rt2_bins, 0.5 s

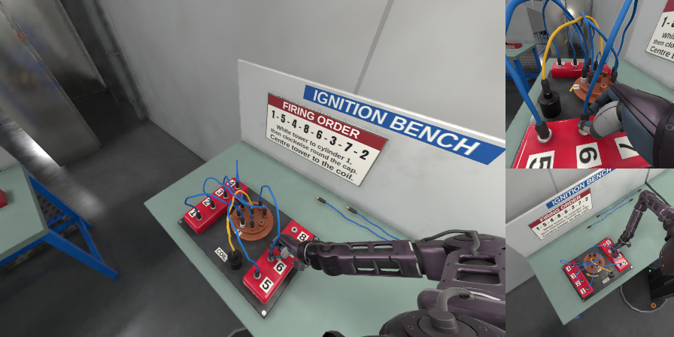R 353 -135 920, -3 58 -81, 100 8 2, 3, tips 15 27 104, 13 49 105, 6 38 52, -9 36 47, -18 35 42. Base. Camera 128 -20 1569, 68 -15 -71, -22 -98 0

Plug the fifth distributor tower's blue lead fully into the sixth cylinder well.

0 129 128 127 128 128 128 255 126 116 135 125 139 136 128 128 128 128 128 128 128 128 128 128 128 128
